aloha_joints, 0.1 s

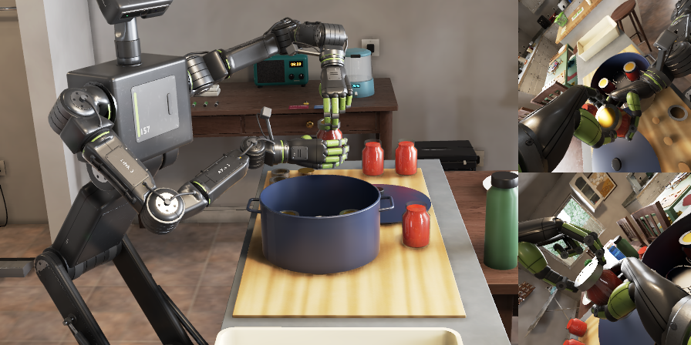R joints 46 -2 -71 93 -18 -41 146, 469 267 1024, 15 99 -8, 99 -15 1, 51, tips 15 10 124, 21 76 125, 4 77 125, -13 80 121, -28 81 109. L joints 119 63 -106 102 114 -65 -16, 466 250 1081, -5 4 -100, -60 80 6, 50, tips 15 -15 124, 23 -80 125, 6 -79 125, -10 -43 56, -22 -41 51. Torso joints 411. Base. Camera 1488 -1437 1634, -56 76 -33, 81 58 -5
[2.080, 1.108, -1.849, 1.787, 1.990, -1.138, -0.280, 0.52, 0.015, -0.015, 0.124, 0.023, -0.080, 0.125, 0.006, -0.079, 0.125, -0.010, -0.043, 0.056, -0.022, -0.041, 0.051, 0.807, -0.030, -1.243, 1.630, -0.320, -0.717, 2.544, 0.53, 0.015, 0.010, 0.124, 0.021, 0.076, 0.125, 0.004, 0.077, 0.125, -0.013, 0.080, 0.121, -0.028, 0.081, 0.109, 0.411, 0.000, 0.000, 0.000]

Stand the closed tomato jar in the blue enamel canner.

[1.990, 1.056, -1.771, 1.648, 2.172, -1.266, -0.680, 0.36, 0.018, -0.050, 0.114, 0.022, -0.059, 0.121, 0.006, -0.062, 0.121, -0.010, -0.044, 0.056, -0.021, -0.041, 0.052, 0.812, -0.031, -1.244, 1.630, -0.310, -0.720, 2.542, 0.35, 0.017, 0.048, 0.117, 0.021, 0.058, 0.121, 0.004, 0.067, 0.122, -0.013, 0.074, 0.121, -0.028, 0.076, 0.110, 0.411, 0.000, 0.000, 0.000]
